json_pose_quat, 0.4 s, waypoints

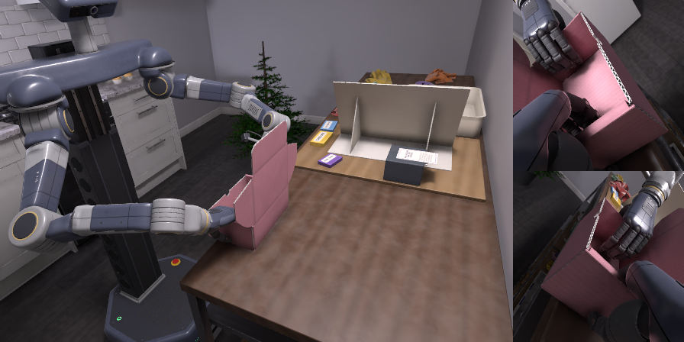R 549 -116 22, 16 21 -96, 3 98 22, 5, tips 16 46 122, 21 65 124, 4 67 123, -12 68 121, -28 82 109. L 550 87 17, 9 0 -100, -6 100 0, 45, tips 15 -16 124, 21 -75 125, 4 -77 125, -13 -78 121, -27 -80 109. Base. Camera 968 -622 587, -46 74 -49, 87 49 -8
{"right": {"position": [0.549, -0.116, 0.022], "rotation": [0.077, 0.022, 0.991, 0.109], "gripper": 0.005, "thumb": [0.016, 0.046, 0.122], "index": [0.021, 0.065, 0.124], "middle": [0.004, 0.067, 0.123], "ring": [-0.012, 0.068, 0.121], "little": [-0.028, 0.082, 0.109]}, "left": {"position": [0.550, 0.087, 0.017], "rotation": [0.046, -0.028, 0.999, -0.001], "gripper": 0.045, "thumb": [0.015, -0.016, 0.124], "index": [0.021, -0.075, 0.125], "middle": [0.004, -0.077, 0.125], "ring": [-0.013, -0.078, 0.121], "little": [-0.027, -0.080, 0.109]}, "base": [0.000, 0.000, 0.000]}

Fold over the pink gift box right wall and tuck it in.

{"right": {"position": [0.550, -0.109, 0.026], "rotation": [0.187, 0.047, 0.967, 0.168], "gripper": 0.000, "thumb": [0.016, 0.058, 0.116], "index": [0.021, 0.066, 0.124], "middle": [0.004, 0.068, 0.123], "ring": [-0.012, 0.066, 0.120], "little": [-0.028, 0.079, 0.109]}, "left": {"position": [0.548, 0.090, -0.007], "rotation": [0.043, -0.025, 0.998, 0.027], "gripper": 0.055, "index": [0.023, -0.095, 0.126], "middle": [0.004, -0.078, 0.125], "ring": [-0.013, -0.079, 0.121]}}
